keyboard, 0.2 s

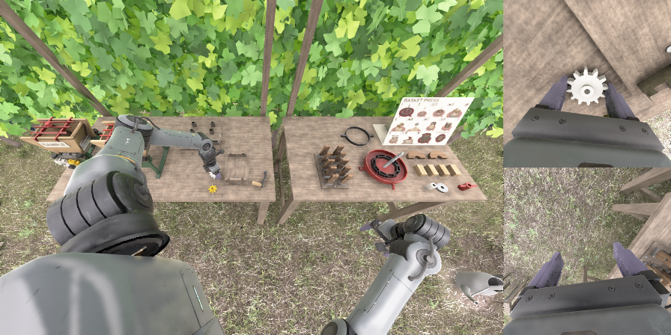R 465 681 76, 0 100 0, -54 0 84, 94. L -222 900 477, 0 100 0, 63 0 -77, 69. Base. Head 57 60. Camera 905, 0 87 50, 100 0 0

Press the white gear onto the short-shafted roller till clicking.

L> r9 x10
